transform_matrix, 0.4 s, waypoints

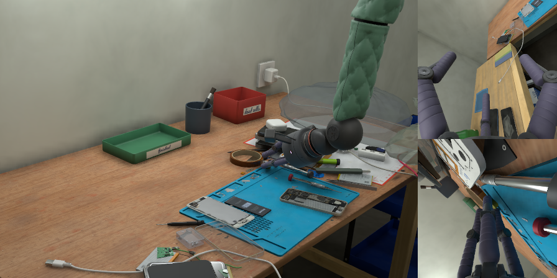R 121 -659 26, -8 -82 -56, 6 56 -83, 20. L 456 29 280, 26 -95 -18, -91 -17 -38, 102. Camera 1168 79 564, -69 -62 -36, -68 73 5
right matrix: -0.995 0.057 -0.080 0.121 0.098 0.561 -0.822 -0.659 -0.002 -0.826 -0.564 0.026; gripper: 0.020
left matrix: -0.329 -0.909 0.258 0.456 -0.265 -0.174 -0.949 0.029 0.907 -0.380 -0.183 0.280; gripper: 0.102

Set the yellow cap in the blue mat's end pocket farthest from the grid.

right matrix: -0.995 0.063 -0.076 0.121 0.099 0.564 -0.820 -0.658 -0.009 -0.823 -0.568 0.020; gripper: 0.035
left matrix: -0.330 -0.908 0.258 0.456 -0.264 -0.174 -0.949 0.030 0.907 -0.381 -0.182 0.281
